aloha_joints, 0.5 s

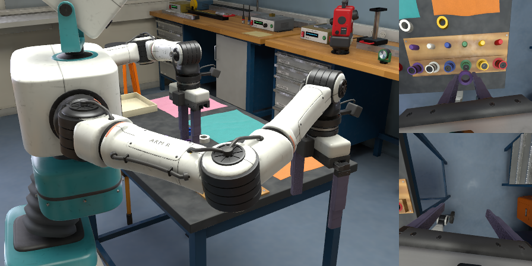R joints 86 58 -73 92 -92 104 -147, 485 -355 115, 0 0 -100, 0 -100 0, 128. L joints 89 32 -80 117 -86 98 101, 368 92 95, 0 -1 -100, 28 -96 1, 41. Torso joints 353. Base. Camera -26 -1048 628, 32 86 -39, 93 -35 -2
[1.554, 0.554, -1.402, 2.037, -1.507, 1.711, 1.771, 0.32, 1.505, 1.021, -1.276, 1.599, -1.599, 1.809, -2.571, 1.00, 0.353, 0.000, 0.000, 0.000]

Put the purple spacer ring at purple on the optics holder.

[1.531, 0.818, -1.374, 2.041, -1.513, 1.730, 1.510, 0.28, 1.506, 1.020, -1.276, 1.599, -1.599, 1.810, -2.571, 1.00, 0.353, 0.000, 0.000, 0.000]
